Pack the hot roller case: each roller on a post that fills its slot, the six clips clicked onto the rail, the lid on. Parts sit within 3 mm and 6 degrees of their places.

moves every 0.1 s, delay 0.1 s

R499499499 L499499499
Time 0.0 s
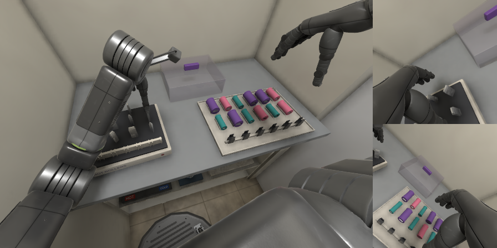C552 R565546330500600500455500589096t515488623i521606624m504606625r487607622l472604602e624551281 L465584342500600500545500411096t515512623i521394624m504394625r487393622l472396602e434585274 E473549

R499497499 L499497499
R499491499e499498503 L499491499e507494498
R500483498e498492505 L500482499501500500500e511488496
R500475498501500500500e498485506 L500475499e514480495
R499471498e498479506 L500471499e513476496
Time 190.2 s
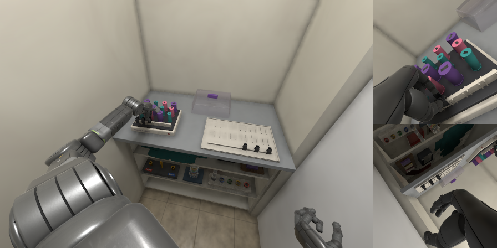C541 R596620285578500563443542571037t515520624i523573626m507573625r490540566l479539560e548631170 L446636422496598518486518403002t515465623i516440625m507455562r490458556l478459551e414593317 E544541

L496509500498500491500t505471487i506528486l500499500
L496516500498500492500i505529486
L499517500t505471486
L501514499m500500499r500500499
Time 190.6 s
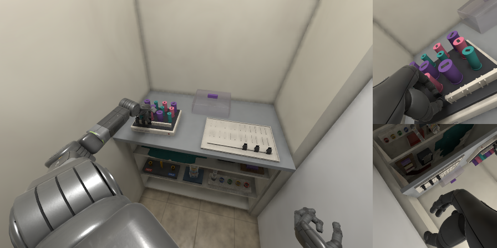C541 R596620286578500563443541571037t515520624i523573626m507573625r490540566l479539560e548631171 L445639423505598517488518402001t515464623i516441624m507455563r490457557l478458551e414594317 E544541

L502512499
L502504500
L501496500t505472487i506530485
L501495500499500500500
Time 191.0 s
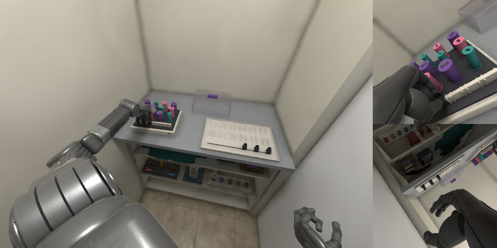C541 R596620286578500563443541571037t515520624i523573626m507573625r490540566l479539560e548631171 L445639423505598517488517402001t515463623i516440625m507455562r490457556l478458551e414594317 E544541

L502495499
hold
hold
L502496499
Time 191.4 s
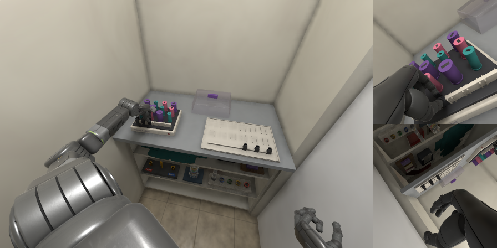C541 R596620285578500563443542571037t515520624i523573626m507573625r490540566l479539560e548631170 L445638422505599516488517402001t515464623i516440625m507455562r490457556l478458551e413594316 E544541

Lt503485495i503516494
L502497498t501500500i500501500
Lt500501500i500499500
L501496498t500501500i500499500
L505490496t500500499i500501499
L511480492i500501499
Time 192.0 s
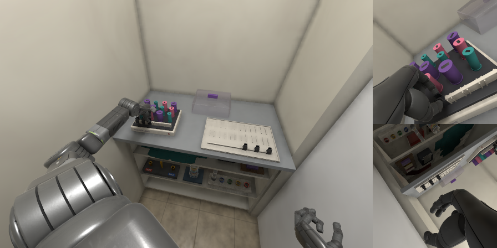C541 R596620285578500563443541571037t515520624i523573626m507573625r490540566l479539560e548631170 L445638422505598517488517402005t515466623i515437625m507455562r490457556l478458551e413594316 E544541

L526478489t500502500i500500499
L543485488t500504501i500499500m500500502r500501502l500501501
L558495489t500504501m500500504r500501504l501502503
L564499489i500499501m500501508l501502506
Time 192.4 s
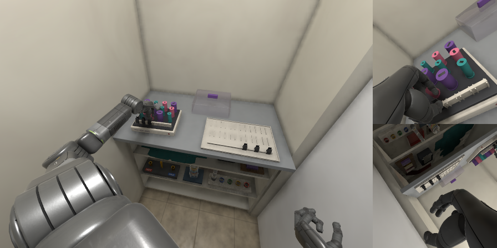C541 R596620285578500563443541571037t515520624i523573626m507573625r490540566l479539560e548631170 L453632419505598517488517402006t515467623i515437625m507455563r490458556l478458551e413594316 E544541

L563499490t500502501m500501505r500501506l500501504
L563499488l500500502
L562499487m500500502r500501505l500500502
L562500484501501499500r500501503
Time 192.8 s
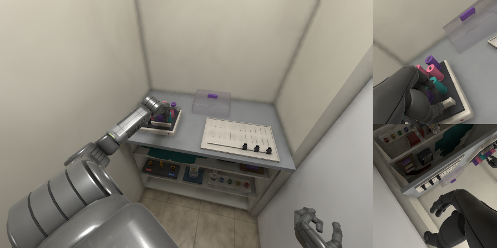C541 R596620285578500563443542571037t515520624i523573626m507573625r490540566l479539560e548631170 L479632414505599517488517402009t514470624i516436626m507456569r490459563l478460556e427601321 E544541

L561501483502501499500r500500502
L560502481503502498500m499500502r500500501l501500502
L560502479503502498500
L559501479503502498500m500500502
